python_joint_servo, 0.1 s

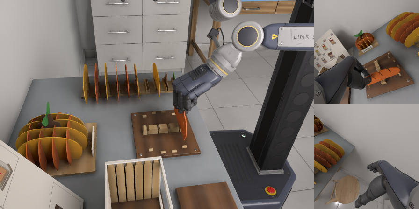R joints -47 42 46 110 -28 -98 -16, 501 -137 252, 0 0 -100, 100 0 0, 96, tips 15 -12 123, 21 106 124, 4 106 125, -13 107 122, -28 104 102. L joints 104 59 -116 115 26 -48 44, 404 340 102, 7 -4 -100, -98 -20 -6, 0, tips 15 -39 124, 17 -51 125, 6 -45 64, -10 -42 57, -22 -41 52. Torso joints 616. Base. Camera 530 898 539, -8 -80 -60, -100 8 3
right.servo_j([-0.817, 0.725, 0.806, 1.920, -0.488, -1.717, -0.282])
right.gripper.move(0.096)
right.move_thumb(0.015, -0.012, 0.123)
right.move_index(0.021, 0.106, 0.124)
right.move_middle(0.004, 0.106, 0.125)
right.move_ring(-0.013, 0.107, 0.122)
right.move_little(-0.028, 0.104, 0.102)
left.servo_j([1.813, 1.031, -2.030, 2.000, 0.459, -0.841, 0.766])
left.gripper.move(0.000)
left.move_thumb(0.015, -0.039, 0.124)
left.move_index(0.017, -0.051, 0.125)
left.move_middle(0.006, -0.045, 0.064)
left.move_ring(-0.010, -0.042, 0.057)
left.move_little(-0.022, -0.041, 0.052)
torso.move(0.616)
base.move(0.000, 0.000, 0.000)

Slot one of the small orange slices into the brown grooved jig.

left.servo_j([1.801, 1.044, -2.058, 1.980, 0.433, -0.809, 0.804])
left.move_thumb(0.017, -0.047, 0.122)
left.move_index(0.018, -0.045, 0.123)
left.move_little(-0.021, -0.041, 0.052)
